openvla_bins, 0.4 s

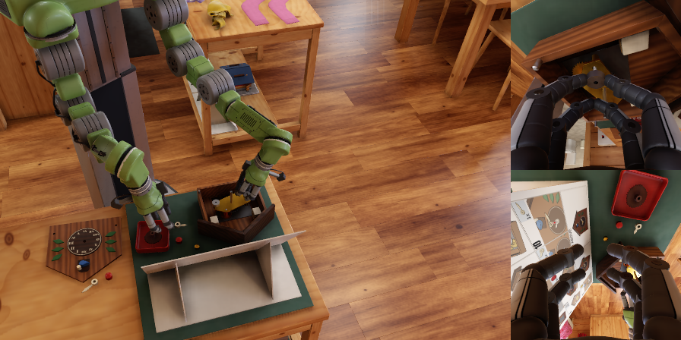R -252 136 1322, 21 62 75, -29 -70 66, 29, tips 19 -22 147, 18 22 147, -18 22 147, -18 -23 146. L -41 72 1587, -42 61 67, -7 72 -69, 17, tips 18 16 146, 18 -17 146, -18 -7 146, -18 3 146. Base. Camera 1277, 3 -69 -72

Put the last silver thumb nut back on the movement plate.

128 128 128 128 128 128 59 128 128 128 128 128 128 128 128 128 128 128 128 128 131 131 128 128 128 5 128 128 128 128 128 128 128 128 128 128 128 128 128 128 128
